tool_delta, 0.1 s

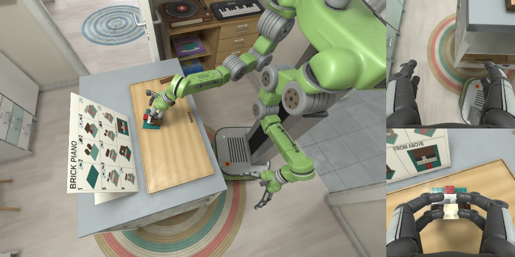R -202 729 506, -61 79 10, 5 -9 99, 20, tips 18 -18 131, 18 18 131, -18 20 131, -18 -20 131. L 279 845 135, -52 84 -18, -31 2 95, 126, tips 18 74 147, 18 -74 147, -18 -74 147, -18 74 147. Base. Camera 835, 1 88 48, 100 -1 0

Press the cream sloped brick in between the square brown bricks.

R499499502502500502500i500500500m500477486r500522486 L500500500500500500500 B500500500
